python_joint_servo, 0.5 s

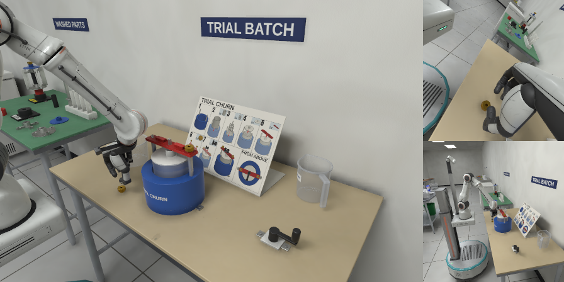R joints 25 15 129 25 67 -156, 419 -35 50, 0 0 -100, 14 99 0, 22, tips 24 36 154, 24 97 156, 9 62 105, -14 57 93, -30 56 84. Torso joints 458. Base. Camera -45 -884 641, 69 58 -44, 63 -78 -3
arm.servo_j([0.438, 0.254, 2.260, 0.429, 1.170, -2.729])
arm.gripper.move(0.022)
arm.move_thumb(0.024, 0.036, 0.154)
arm.move_index(0.024, 0.097, 0.156)
arm.move_middle(0.009, 0.062, 0.105)
arm.move_ring(-0.014, 0.057, 0.093)
arm.move_little(-0.030, 0.056, 0.084)
torso.move(0.458)
base.move(0.000, 0.000, 0.000)

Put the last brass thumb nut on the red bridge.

arm.servo_j([0.448, 0.351, 2.263, 0.518, 1.083, -2.767])
arm.gripper.move(0.023)
arm.move_thumb(0.023, 0.036, 0.154)
arm.move_index(0.023, 0.097, 0.156)
